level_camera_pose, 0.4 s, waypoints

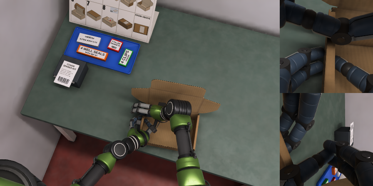R -20 1262 400, -86 44 26, -42 -90 13, 0, tips 0 2 143, 12 4 147, -12 5 147. L 11 1320 371, 16 62 77, 98 0 -19, 8, tips 0 14 144, 12 -10 145, -12 -11 145. Base. Camera 2218, 0 94 35, 100 0 0
R495815350414544526458410513000t500500500i500500500m500500500 L503830343516562577598500481008t500500500i500500500m500500500 B500500500

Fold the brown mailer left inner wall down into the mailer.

R499807348413541526461409512000t500495501i500497499m500497499 L503829343516562577598500481031t500511501i500486501m500488501
